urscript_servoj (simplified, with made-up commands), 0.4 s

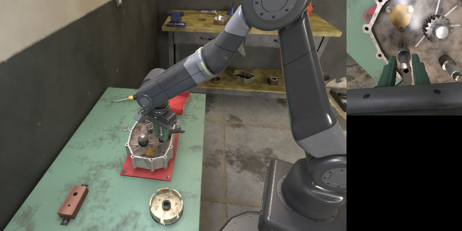R joints -8 40 87 0 53 109, 562 5 126, 0 0 -100, 98 -19 0, 24. Torso joints 448. Camera 278 477 676, 34 -69 -64, -90 -43 -1
servoj([-0.1405, 0.7066, 1.5166, -0.0038, 0.9209, 1.9006])
rq_move(199)
set_torso([0.448])

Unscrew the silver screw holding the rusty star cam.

servoj([-0.1369, 0.6508, 1.4854, -0.0030, 1.0083, 2.0998])
rq_move(222)
